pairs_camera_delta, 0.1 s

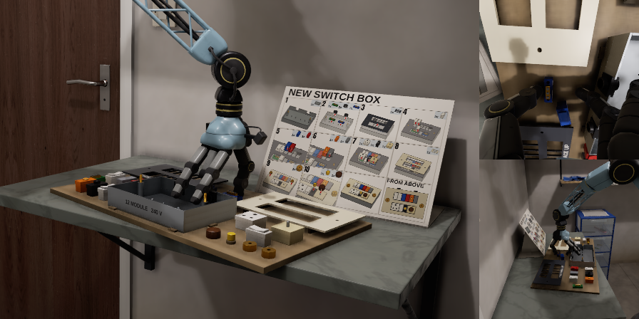R -31 74 1315, -4 98 20, -66 13 -74, 62, tips 0 -43 176, 30 125 157, 0 41 178, -30 125 157. Camera 374, 4 -98 -20

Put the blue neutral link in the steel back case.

position x=+0 y=+0 z=+0 rotation rx=-0.5 ry=-0.5 rz=-0.2 grip=-12 thumb thumb_x=+0 thumb_y=+7 thumb_z=+0 index index_x=+0 index_y=+0 index_z=+1 middle middle_x=+0 middle_y=-7 middle_z=+0 ring ring_x=+0 ring_y=+0 ring_z=+0
